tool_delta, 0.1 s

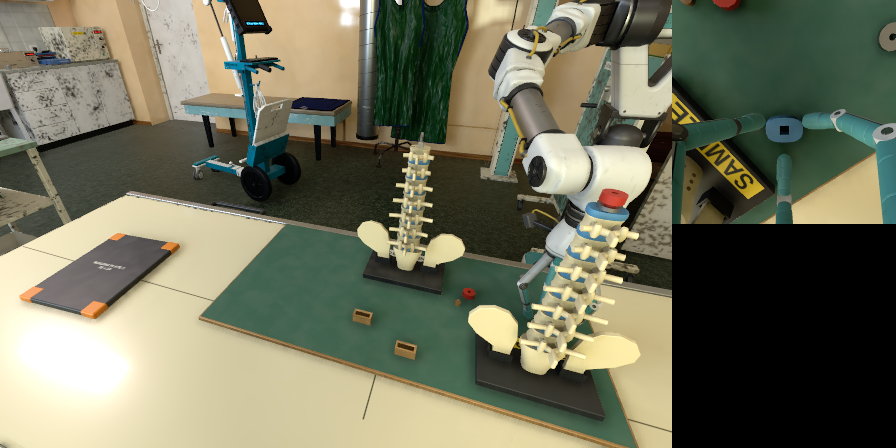R 400 481 456, 0 100 1, 100 0 5, 43, tips 0 -28 200, 24 14 200, -24 14 200. Base. Camera 1253, 0 52 86, 100 1 0

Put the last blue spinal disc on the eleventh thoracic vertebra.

R500501520500500500501i500500500m500500500 B500500500
